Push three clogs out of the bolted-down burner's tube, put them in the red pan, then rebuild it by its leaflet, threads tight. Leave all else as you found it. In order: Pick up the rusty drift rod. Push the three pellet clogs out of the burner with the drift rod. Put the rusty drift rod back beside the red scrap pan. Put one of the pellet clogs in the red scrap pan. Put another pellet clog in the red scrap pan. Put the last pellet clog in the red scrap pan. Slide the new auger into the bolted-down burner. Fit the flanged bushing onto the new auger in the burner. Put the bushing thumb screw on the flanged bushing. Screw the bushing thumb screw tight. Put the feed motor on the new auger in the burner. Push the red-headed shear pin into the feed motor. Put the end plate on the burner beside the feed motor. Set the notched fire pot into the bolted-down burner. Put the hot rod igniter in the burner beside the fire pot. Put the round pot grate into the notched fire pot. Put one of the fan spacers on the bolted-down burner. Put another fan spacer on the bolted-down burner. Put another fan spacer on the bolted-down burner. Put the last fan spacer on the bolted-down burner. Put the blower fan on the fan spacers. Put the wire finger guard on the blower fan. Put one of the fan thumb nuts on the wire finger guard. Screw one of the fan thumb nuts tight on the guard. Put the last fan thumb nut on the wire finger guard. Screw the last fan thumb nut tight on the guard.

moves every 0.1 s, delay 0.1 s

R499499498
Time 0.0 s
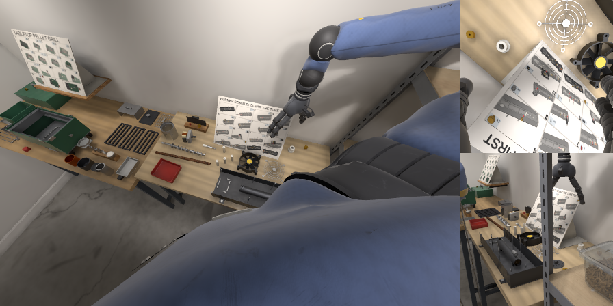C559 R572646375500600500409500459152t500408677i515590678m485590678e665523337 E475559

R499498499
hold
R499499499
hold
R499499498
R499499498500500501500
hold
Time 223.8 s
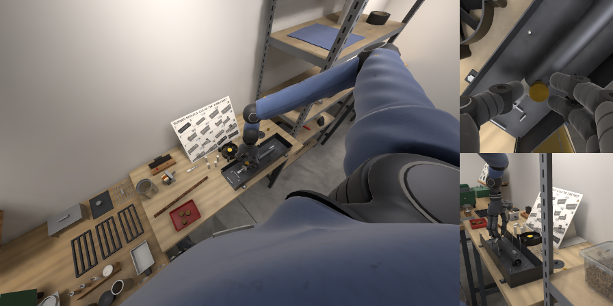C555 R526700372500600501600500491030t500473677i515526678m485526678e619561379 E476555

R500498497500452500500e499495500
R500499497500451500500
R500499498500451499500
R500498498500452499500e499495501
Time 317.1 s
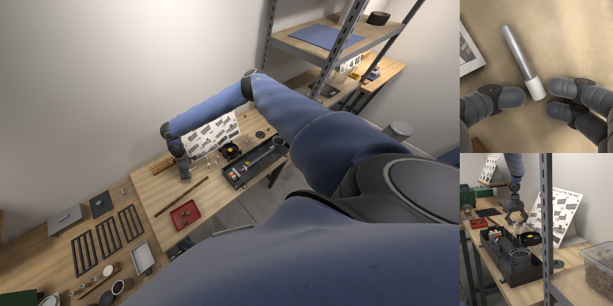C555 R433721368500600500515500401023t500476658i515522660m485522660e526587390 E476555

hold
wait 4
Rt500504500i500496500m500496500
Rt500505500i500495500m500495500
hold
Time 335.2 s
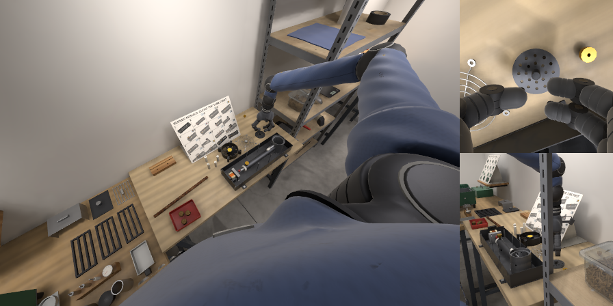C555 R559708445500600500599500512020t500478658i515521660m485521660e622562378 E476555

R499521499
R499521499501500500500
R500518499
R500514498
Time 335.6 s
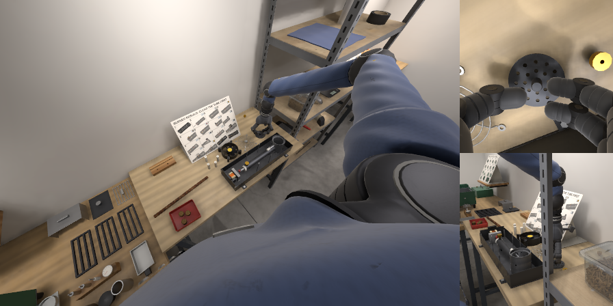C555 R559717445500600500599500512020t500478658i515521660m485521660e619567378 E476555

R499506499
R499501498
hold
hold
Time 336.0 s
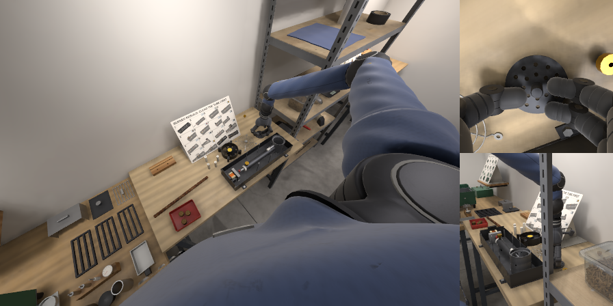C555 R559719445500600500599500512020t500478658i515521660m485521660e618568379 E476555

hold
R500499499
R500501499
R500502498
R500502498
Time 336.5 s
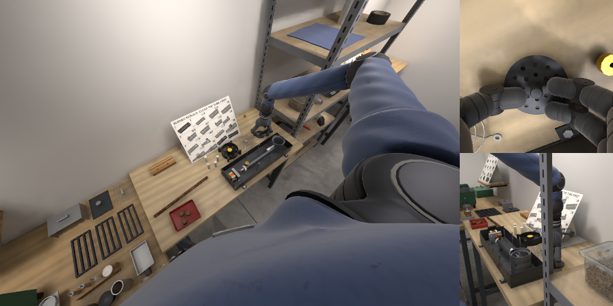C555 R559720445500600500599500512020t500478658i515521660m485521660e618568379 E476555

R499498499
hold
hold
R500498498
hold
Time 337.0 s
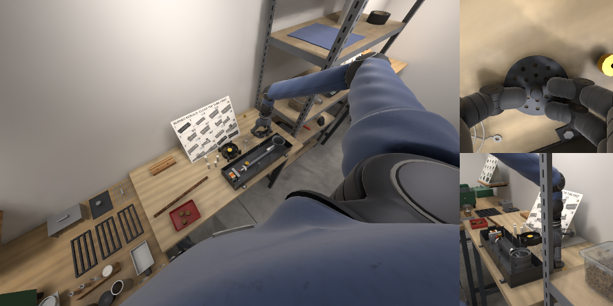C555 R559720445500600500599500512020t500478658i515521660m485521660e618568379 E476555

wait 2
R499497499t500505500i500496500m500496500
Ri500495500
Rt500505500i500495500m500495500
Rt500504500i500495500m500495500
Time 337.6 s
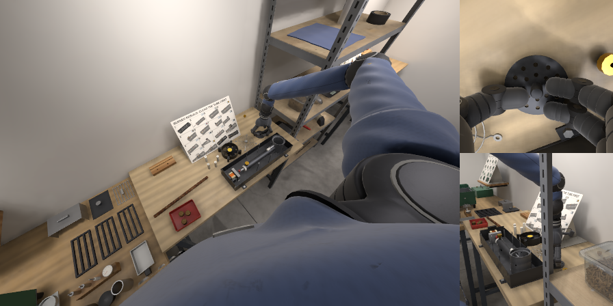C555 R559720445500600500599500512013t500482658i515517660m485518660e618568379 E476555

Ri500495500m500496500
Rt500498500i500495500m500495500
Ri500500499m500495500
Ri500501499
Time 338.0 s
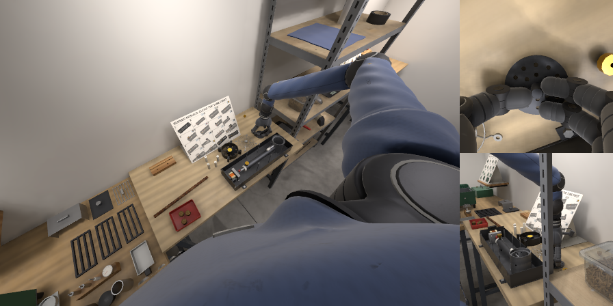C555 R559720445500600500599500512008t500483659i515513661m485512660e618568379 E476555

Rm500495500
Rt500502500i500498500m500500499
Rt500505498i500495499m500498499
Rt500509496i500492497m500496497
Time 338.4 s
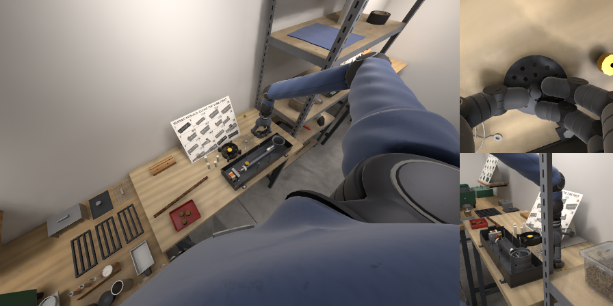C555 R559720445500600500599500512007t500482658i515514660m485509659e618568379 E476555

hold
Rt500508496i500492496m500496498
Ri500491496m500497499
hold
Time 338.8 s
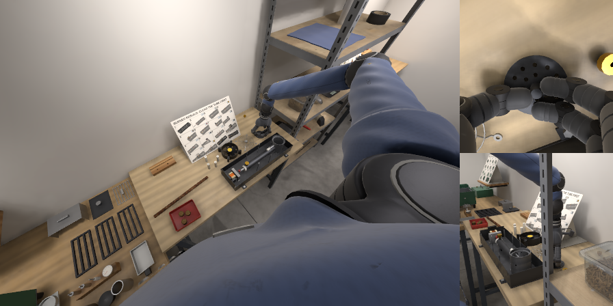C555 R559720445500600500599500512001t500485658i515513660m485504657e618568379 E476555

Rt500508496i500490496
R500497499
R500488499
R500476498
R500462496t500508496i500488494m500499500
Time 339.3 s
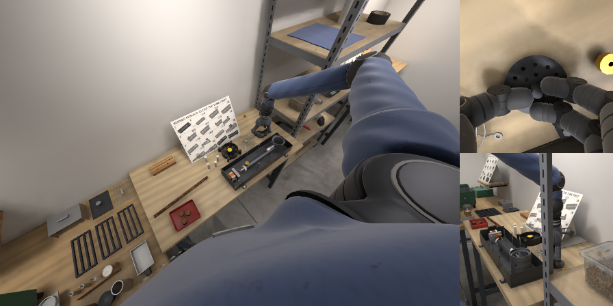C555 R560717445500600500599500512000t500486658i515514661m485503656e620566378 E476555

R502453493
R510453483
R517458473500500499500
R524467464
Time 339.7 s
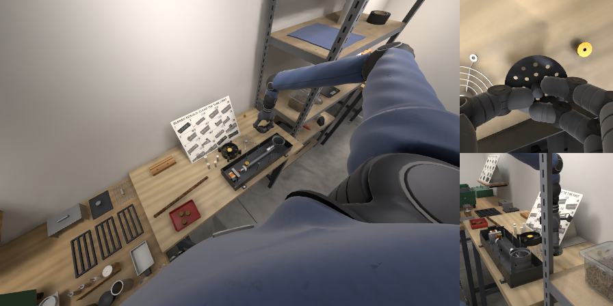C555 R563699440500600501599500512000t500486659i515514661m485502656e632557371 E476555

R527475459e537488472
R530481457
R529483457
R528488459
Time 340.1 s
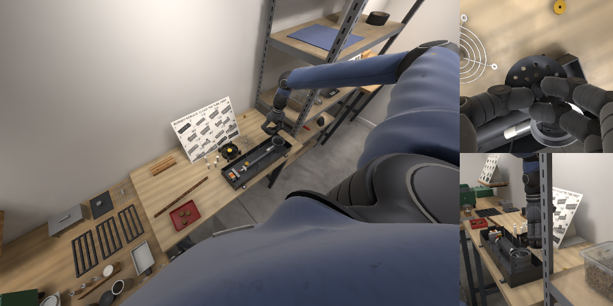C555 R574691423501600502599499512000t500486659i515514661m485502656e649555357 E476555

R524492464
R515504478
R505513491
R499510499
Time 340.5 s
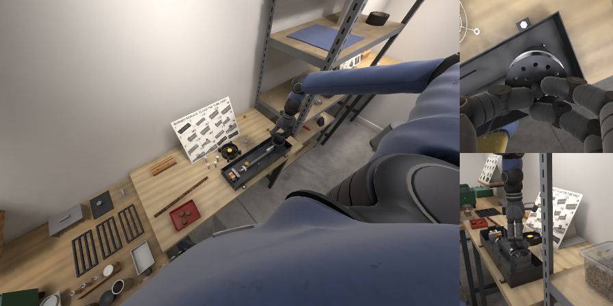C555 R582690412501600501599499512000t500486659i515514661m485502656e656555350 E476555

R499503500
hold
hold
hold
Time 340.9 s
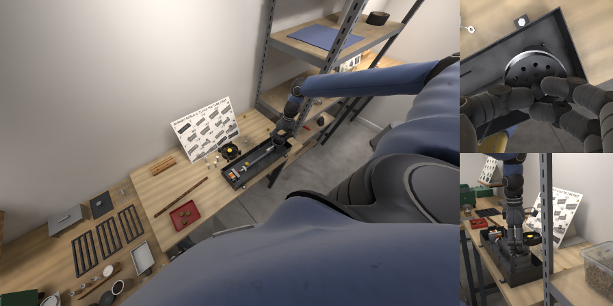C555 R583693411501600501599499512000t500486659i515514661m485502656e656556350 E476555

hold
R499499499500500499500
R498501499
R498503499501500498500
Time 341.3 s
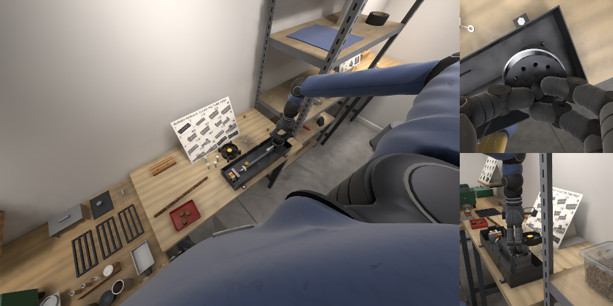C555 R582693411501600501599499512000t500486659i515514661m485502656e655556351 E476555

R498503499501500498500t500507496i500487493
R498503498501500498500
R499502498501500498500
R499503499
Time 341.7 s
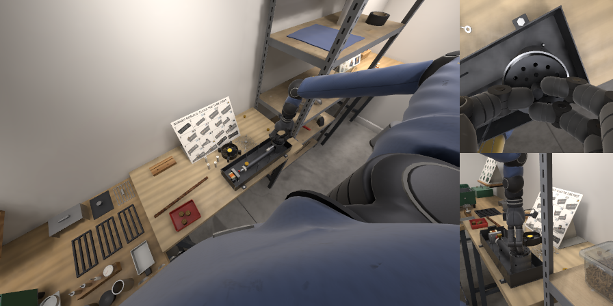C555 R582695411504600502599496512000t500486659i515514661m485502656e653556353 E476555

R499503499
R499503499
R499503498
R500503498
